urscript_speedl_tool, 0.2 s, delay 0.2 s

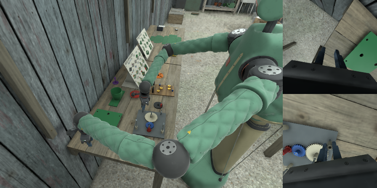R 26 875 840, -5 100 -1, -24 0 97, 17. L -296 822 497, 0 100 0, -9 0 100, 30. Base. Camera 944, 1 66 75, 100 -2 0

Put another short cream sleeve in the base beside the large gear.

speedl(in_tool([0.003, 0.000, 0.007, -0.01, -0.06, 0.00]), a=5) # right
rq_move(255) # right
speedl(in_tool([0.000, 0.000, 0.000, 0.00, 0.00, 0.00]), a=5) # left
rq_move(185) # left
set_base([0.000, 0.000, 0.00])
